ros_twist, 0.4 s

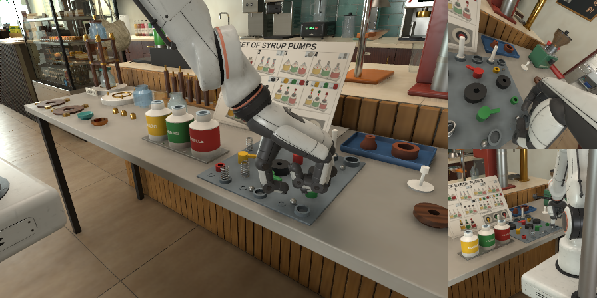R 469 -398 25, 0 0 -100, 56 -83 0, 8, tips 24 46 155, 25 88 157, 9 62 105, -14 57 94, -31 55 84. Base. Camera 19 -576 338, 73 55 -41, 59 -81 -4

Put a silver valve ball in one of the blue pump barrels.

twist: {linear: {x: 0.000, y: -0.002, z: -0.022}, angular: {x: 0.01, y: -0.01, z: 0.00}}
gripper: {position: 0.008}
thumb: {thumb_x: 0.000, thumb_y: 0.000, thumb_z: 0.000}
index: {index_x: 0.000, index_y: 0.000, index_z: 0.000}
middle: {middle_x: 0.000, middle_y: 0.000, middle_z: 0.000}
ring: {ring_x: 0.000, ring_y: 0.000, ring_z: 0.000}
little: {little_x: 0.000, little_y: 0.000, little_z: 0.000}
cmd_vel: {linear: {x: 0.000, y: 0.000}, angular: {z: 0.000}}
